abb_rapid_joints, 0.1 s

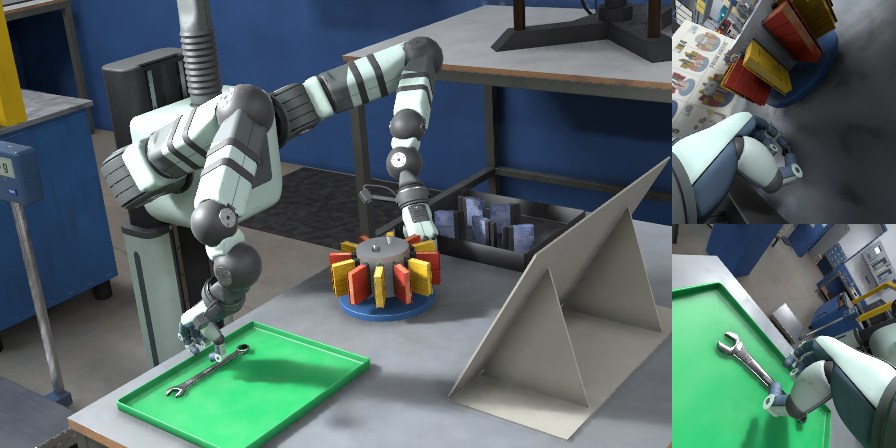R joints 120 -9 -53 100 -59 -60 -173, 355 -365 30, 1 1 -100, -100 4 -1, 15, tips 14 20 91, 14 59 91, 6 37 62, -8 34 55. L joints 117 52 51 131 35 19 -60, 424 136 -2, 0 0 -100, -77 63 0, 4, tips 15 -26 91, 16 -49 92, 5 -37 63, -8 -34 55. Torso joints 597. Base. Camera 1416 -1276 784, -60 71 -37, 79 61 -9
T_ROB_R: MoveAbsJ [120.2,-9.3,-52.7,100.2,-58.7,-59.9,-173.2], vmax, fine, tool0;
T_ROB_R: g_MoveTo 15.2;
T_ROB_R: Set_thumb [13.5,20.0,90.9];
T_ROB_R: Set_index [14.0,58.9,91.2];
T_ROB_R: Set_middle [5.6,36.8,62.0];
T_ROB_R: Set_ring [-8.2,34.0,55.5];
T_ROB_L: MoveAbsJ [116.7,51.7,51.4,131.2,35.1,19.1,-60.2], vmax, fine, tool0;
T_ROB_L: g_MoveTo 3.9;
T_ROB_L: Set_thumb [14.8,-26.5,90.7];
T_ROB_L: Set_index [15.7,-49.3,91.5];
T_ROB_L: Set_middle [5.5,-36.7,62.7];
T_ROB_L: Set_ring [-7.9,-33.7,55.5];
Set_torso [597.2];
Set_base [0.0,0.0,0.0];

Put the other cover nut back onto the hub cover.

T_ROB_R: g_MoveTo 14.7;
T_ROB_R: Set_thumb [13.6,20.1,90.9];
T_ROB_R: Set_index [14.0,59.1,91.0];
T_ROB_R: Set_middle [5.6,36.9,62.1];
T_ROB_R: Set_ring [-8.2,34.1,54.7];
T_ROB_L: MoveAbsJ [116.6,51.6,51.3,131.2,35.0,19.2,-60.3], vmax, fine, tool0;
T_ROB_L: g_MoveTo 0.0;
T_ROB_L: Set_thumb [14.8,-29.9,88.2];
T_ROB_L: Set_index [15.6,-45.8,89.0];
T_ROB_L: Set_middle [5.5,-36.7,60.2];
T_ROB_L: Set_ring [-7.9,-32.2,54.0];
